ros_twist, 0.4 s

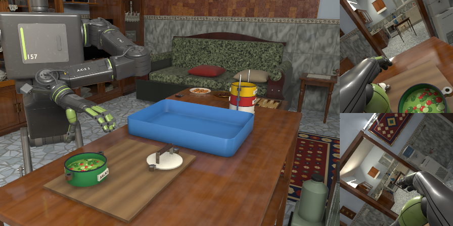R 467 -177 385, 19 97 14, 98 -20 7, 96, tips 15 -12 123, 21 106 124, 4 106 125, -13 107 122, -28 104 102. L 515 67 124, 40 13 -91, -67 -63 -38, 96, tips 15 27 113, 21 -121 114, 4 -122 116, -13 -122 112, -28 -117 92. Base. Camera 1311 -52 459, -86 41 -32, 42 91 2

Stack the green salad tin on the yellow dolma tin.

right_twist: {linear: {x: 0.000, y: 0.000, z: 0.000}, angular: {x: 0.00, y: 0.00, z: 0.00}}
right_gripper: {position: 0.096}
right_thumb: {thumb_x: 0.000, thumb_y: 0.000, thumb_z: 0.000}
right_index: {index_x: 0.000, index_y: 0.000, index_z: 0.000}
right_middle: {middle_x: 0.000, middle_y: 0.000, middle_z: 0.000}
right_ring: {ring_x: 0.000, ring_y: 0.000, ring_z: 0.000}
right_little: {little_x: 0.000, little_y: 0.000, little_z: 0.000}
left_twist: {linear: {x: 0.013, y: -0.054, z: -0.005}, angular: {x: 0.00, y: 0.00, z: 0.01}}
left_gripper: {position: 0.096}
left_thumb: {thumb_x: 0.000, thumb_y: 0.000, thumb_z: 0.000}
left_index: {index_x: 0.000, index_y: 0.000, index_z: 0.000}
left_middle: {middle_x: 0.000, middle_y: 0.000, middle_z: 0.000}
left_ring: {ring_x: 0.000, ring_y: 0.000, ring_z: 0.000}
left_little: {little_x: 0.000, little_y: 0.000, little_z: 0.000}
cmd_vel: {linear: {x: 0.000, y: 0.000}, angular: {z: 0.000}}
